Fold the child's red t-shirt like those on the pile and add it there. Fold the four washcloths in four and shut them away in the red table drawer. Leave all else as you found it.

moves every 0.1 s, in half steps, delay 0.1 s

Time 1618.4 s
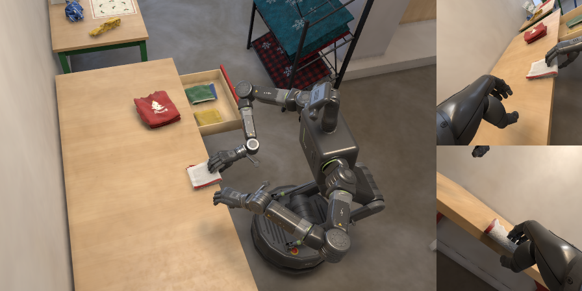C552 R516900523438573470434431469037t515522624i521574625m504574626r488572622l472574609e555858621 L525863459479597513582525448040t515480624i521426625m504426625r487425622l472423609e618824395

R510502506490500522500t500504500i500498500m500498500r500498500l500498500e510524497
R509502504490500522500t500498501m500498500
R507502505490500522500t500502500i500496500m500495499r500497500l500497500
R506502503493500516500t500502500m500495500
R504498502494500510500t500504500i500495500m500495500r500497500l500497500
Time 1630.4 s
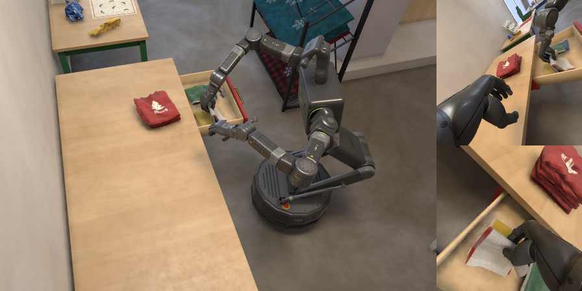C552 R510911637530595512412532465003t517540623i521559625m504558625r487553622l473555610e565831698 L519863550482597516573525436040t515480624i521426625m504426625r487425622l472423609e602824472

R483522494506498490500
R483522494506498490500
R483522494504498491500
R485520495502498492500
R485516495501498495500
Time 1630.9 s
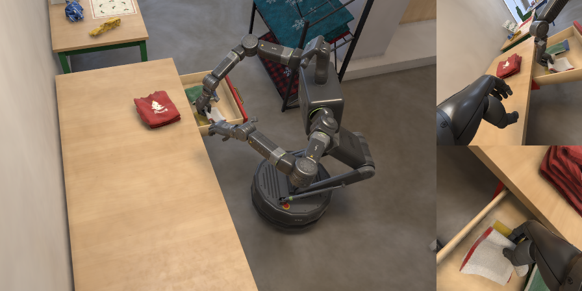C552 R505917635539591516417542465003t517540623i521559625m504558625r487553622l473555610e560837688 L519863550482597516573525436040t515480624i521426625m504426625r487425622l472423609e602824472

R486516496501496497500
R488514495500496500500
R492512498500496500500
R494506497
hold
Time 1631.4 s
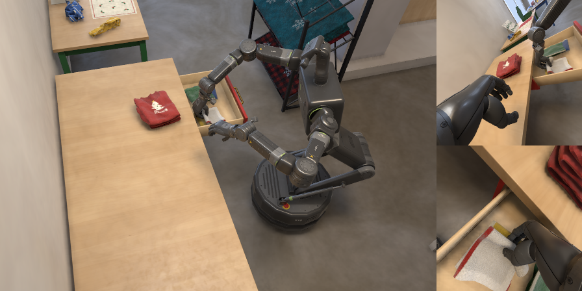C552 R502921634540590518418544463003t517540623i521559625m504558625r487553622l473555610e559840684 L519863550482597516573525436040t515480624i521426625m504426625r487425622l472423609e602824472

hold
R501498502
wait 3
R501498502499500505500
R500496500496500509500t500515494i500489497
R500496500495500512500t500511496i500491497m500497499r500501500l500502500
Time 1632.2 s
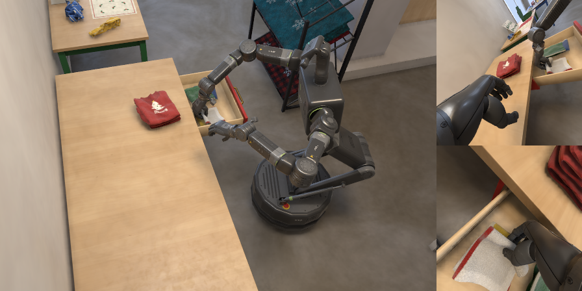C552 R501921634538591518417542462003t517540623i521559625m504558625r487553622l473555610e559840684 L519863550482597516573525436040t515480624i521426625m504426625r487425622l472423609e602824472

R499496498495500512500t499500499i500498499m500501500r500505500l500506500
R498498501494500510500t498494501i500502500m500503501r500508500l499508500
R498496501493500511500t498493501l500506500
R497496499494500513500t498491501i500504500m500505500r500506500l500506500e505494513
R499496498495500512500t499494501i500502500m500503500r500503500l500503500
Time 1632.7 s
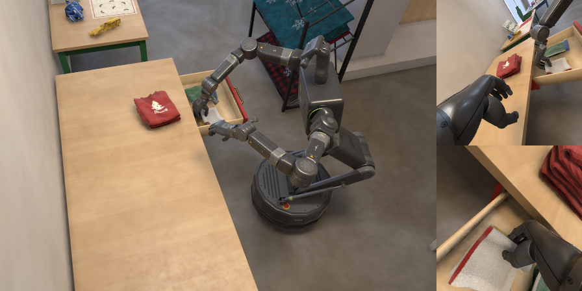C552 R500921634529595513414532461012t515534624i521561626m504560625r487561622l472563610e560840688 L519863550482597516573525436040t515480624i521426625m504426625r487425622l472423609e602824472

R497496499495500512500t500495500i500505500m500505500r500505500l500505500
R498496501494500510500t500499500i500502500m500502500r500503500l500503500
R497496499494500510500t500496500i500505500m500504500r500505500l500505500
R497496499495500512500t500498500i500502500m500502500r500502500l500502500
R497498499494500513500t500495500i500505500m500505500r500505500l500505500
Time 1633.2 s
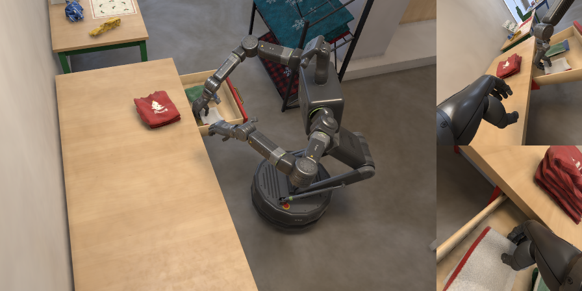C552 R499920633520598509411522459024t515527624i521567625m504566625r487567622l472569610e562839691 L519863550482597516573525436040t515480624i521426625m504426625r487425622l472423609e602824472

R497498499494500513500r500503500
R497496502492500514500
R495494503491500517500r500501500
R493494504491502519500
R493494504492502521500
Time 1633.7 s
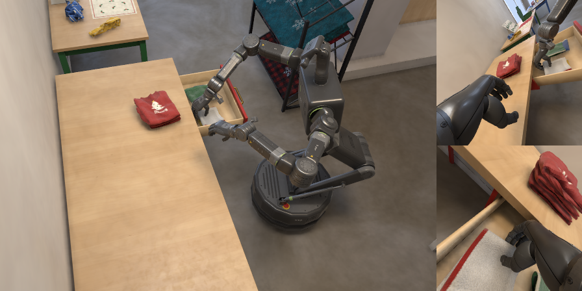C552 R497920633508600503409508458032t515523624i521571626m504570625r487571622l472573610e564839696 L519863550482597516573525436040t515480624i521426625m504426625r487425622l472423609e602824472

R492492507492502521500
R493492508491500519500t500499500i500501500m500501500r500501500l500501500e513508522
R495490507491500519500
R499488505492502518500
R501482506494502513500
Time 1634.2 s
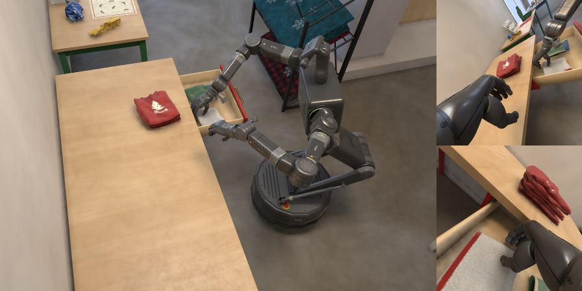C552 R494918634489599495409488460034t514523624i521571626m504571625r487572622l472574610e568843703 L519863550482597516573525436040t515480624i521426625m504426625r487425622l472423609e601824472

R506478506497502506500t501499500m500501500
R509466504498502504500
R515460505499502503500t500499500i500501500r500501500l500501500
R517454506499502503500
R517452509499502503500
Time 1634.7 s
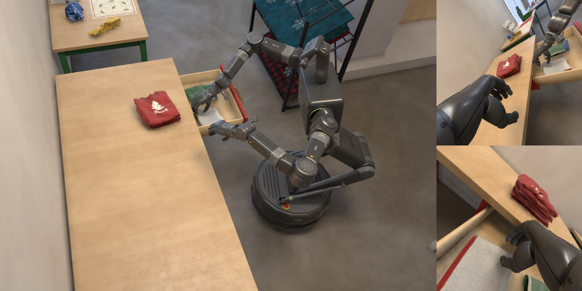C552 R496912635485599494409484461035t515522624i521572626m504572625r487573622l473574610e571842706 L519863550482597516573525436040t515480624i521426625m504426625r487425622l472423609e602824472

R517450509498502504500
R518452511498502504500e516476519
R518450511499504505500
R516446512499504505500
R516446512498504504500
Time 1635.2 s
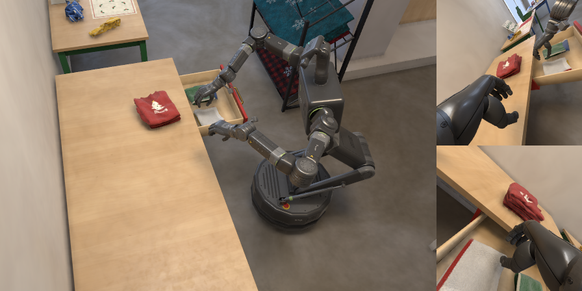C552 R500899637480598493409479464036t515522624i521572626m504572625r487573622l473575610e576836713 L519863550482597516573525436040t515480624i521426625m504426625r487425622l472423609e602824472

R517444513498504504500
R517440513499504505500
R517442513
R511460510499502503500
R506482506
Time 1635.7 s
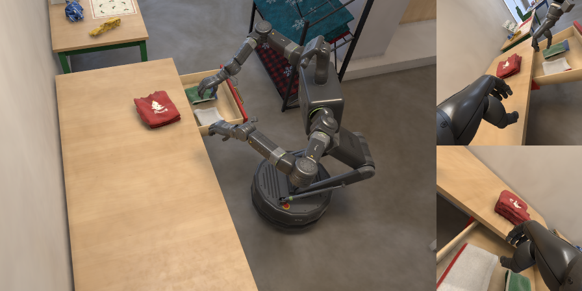C552 R503886640477597492409476467036t515522624i521572626m504572625r487573622l473575610e581832717 L519863551482597516573525436040t515480624i521426625m504426625r487425622l472423609e601824472

hold
hold
hold
R516498512
R531498526499500503500t500501500i500499500m500499500r500499500l500499500e531496526
R550498545
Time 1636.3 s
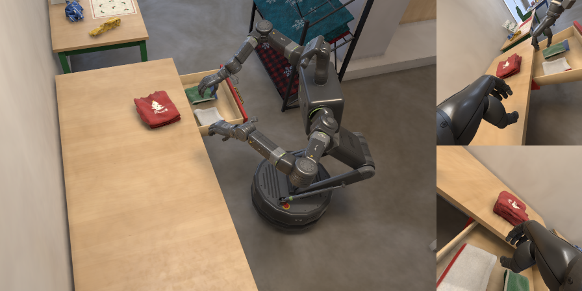C552 R504886641477597492409476467036t515522624i521572626m504572625r487573622l473575610e582832718 L519863550482597516573525436040t515480624i521426625m504426625r487425622l472423609e601824472

R561496557498500504500
R567500563498500504500i500499500r500499500
R568500560498500504500t500501500r500499500l500499500
R565498555500500504500i500499500m500499500
R562498552500500504500r500499500l500499500
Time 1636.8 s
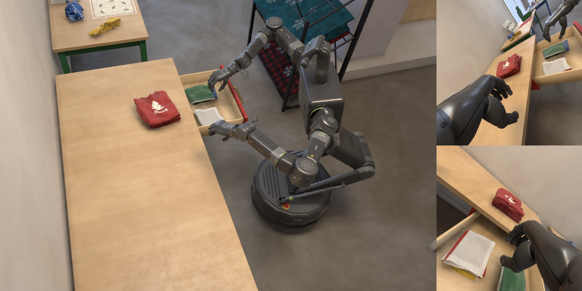C552 R520886655473596490410471468033t515523624i521571626m504571625r487571622l473574610e604834732 L519863551482597516573525436040t515480624i521426625m504426625r487425622l472423609e601823472

R560498548t500505499i500497499m500498499
R561500545498500504500t500501500i500499500m500499500r500499500l500499500
R558500540498500504500t500504500i500498500m500499500
R557500538498500504500t500499500i500500501r500499500l500499500
R558504536499500505500t500499500
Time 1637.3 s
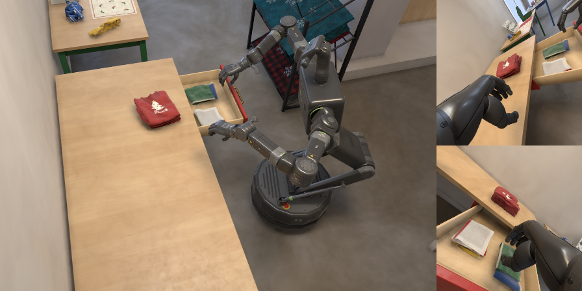C552 R533886666470595490411468468029t515525624i521569625m504570625r487570622l473573610e621835737 L519863551482597516573525436040t515480624i521426625m504426625r487425622l472423609e601823472

R559510533497500506500e591510505
R559520530497498506500e589512501
R555526531497500506500m500499500r500499500l500499500e587512498
R551532528498500508500
R546536524498500508500i500499499m500501500
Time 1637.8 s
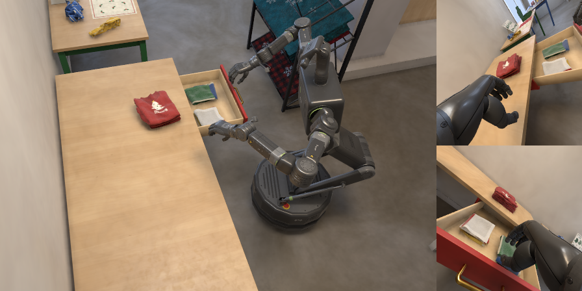C552 R546889674465593488413463469029t515525624i521569626m504569625r487569622l473572610e643838738 L519863551482597516573525436040t515480624i521426625m504426625r487425622l472423609e601824472

R536540518498500508500t500501500m500499500
R525540511497500506500
R517542506497500506500m500499500
R512544505499500505500t500499500i500501500l500499500
R509546504499500505500t500504500i500499500m500499500
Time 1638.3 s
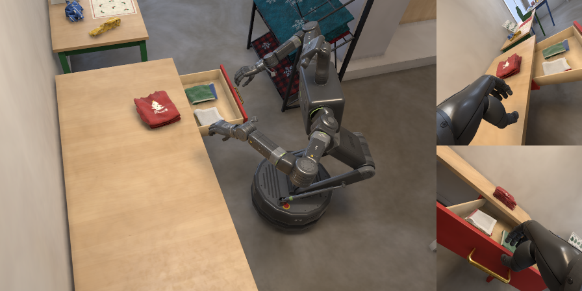C552 R554899678459590485415456470028t515525624i521568625m504568625r487569622l473571610e655842735 L520863551482597516573525436040t515480624i521426625m504426625r487425622l472423609e601824472

R506548503499500505500t500501500i500500501m500500501e506530494
R505544504t500504499i500498500m500499500e484500505
R504534500498500504500t500498500i500500501m500501500e463474512
R502518496i500500499e470472513
Ri500501500e484490505
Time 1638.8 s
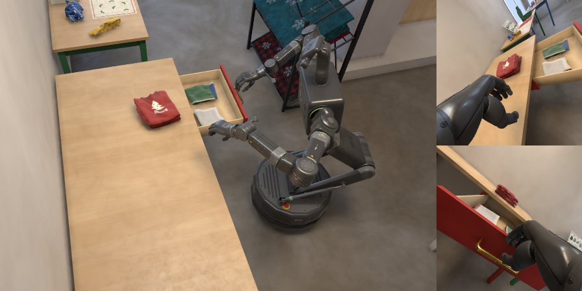C552 R556910679455588484417452471025t515527624i521567626m504568625r487569622l473570610e653845736 L520863551481597516573525436040t515480624i521426625m504426625r487425622l472423609e601824472

hold
Rm500499500
hold
hold
hold
R499498498
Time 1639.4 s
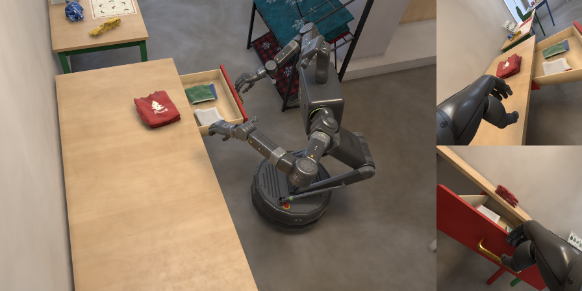C552 R556911679455588484417452471027t515526624i521568625m504568625r487569622l473570610e653845736 L520863551481597516573525436040t515480624i521426625m504426625r487425622l472423609e601824472

hold
hold
hold
R502510499501502502500i500499500r500499500e475486505
R502522499501504502500e455478510
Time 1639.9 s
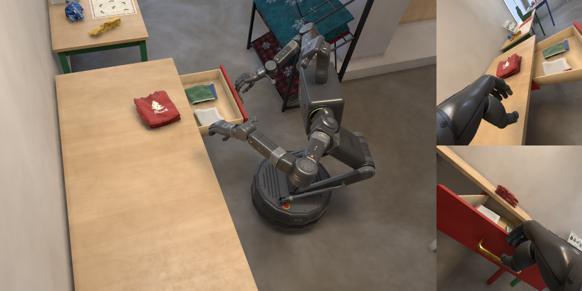C552 R555911678454588484417452471027t515526624i521568625m504568625r487569622l473570610e652845736 L520863551482597516573525436040t515480624i521426625m504426625r487425622l472423609e601824472

R501530497500506500500t500501500e443478510
R499530498500506500500e444484507
R497526499500504500500
R499526498
R497524499
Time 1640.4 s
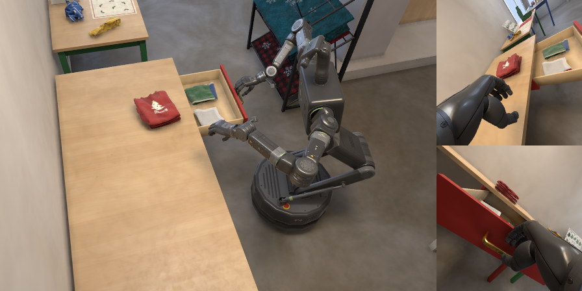C552 R555918678453587486417451474026t515526624i521567625m504568625r487568622l473570610e640840738 L519863551482597516573525436040t515480624i521426625m504426625r487425622l472423609e601824472

R496522498
R496518498
R496512498
R499506498
hold
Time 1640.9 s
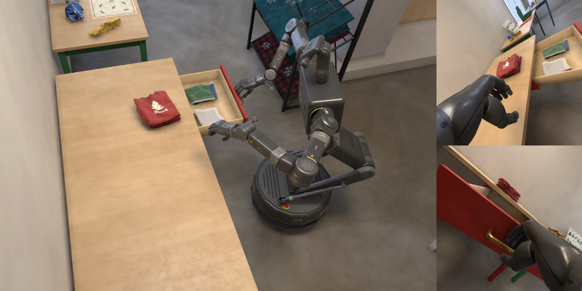C552 R554923678453587486417451474025t515526624i521567625m504565625r487568622l473570610e630839738 L520863551481597516573525436040t515480624i521426625m504426625r487425622l472423609e601824472

Rm500503501
Rt500502501i500497500m500499501r500497500l500497500
Rt500503499m500500501l500496500
Rt501515496i500491498m500496499
Rt502526491i499486496m500492497
Rt502520494i500489497m500493498r500496500l500496500
